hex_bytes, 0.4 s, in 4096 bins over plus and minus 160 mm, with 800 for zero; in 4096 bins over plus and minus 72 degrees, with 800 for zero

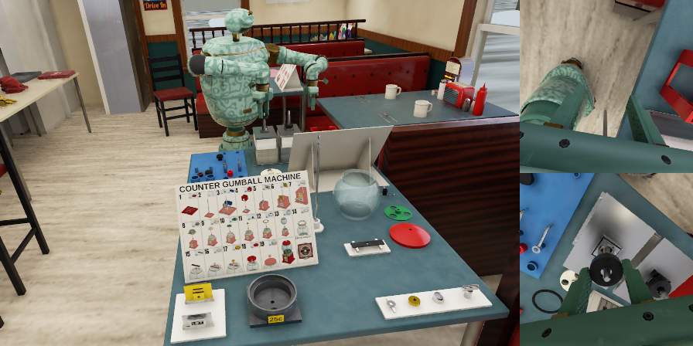R -4 546 1671, 0 100 0, 59 0 81, 41. L 269 600 1943, 0 100 0, 12 0 -99, 56. Base. Camera 778, -2 46 89, 100 4 0

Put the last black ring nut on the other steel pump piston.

7FB7FF9BE80380B7DBFE28008008008008008007E2800800800
